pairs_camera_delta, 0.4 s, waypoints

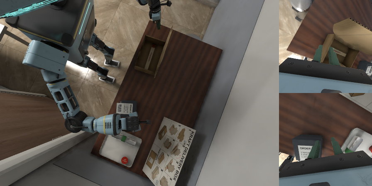R -17 185 994, 10 11 99, 23 96 -13, 38. L 134 -460 1014, 28 42 87, -8 91 -41, 22. Base. Camera 1127, 0 -9 -100

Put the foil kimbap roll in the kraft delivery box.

R: position x=-63 y=+106 z=+10 rotation rx=-1.1 ry=+2.6 rz=+25.9 | L: position x=+0 y=+0 z=+0
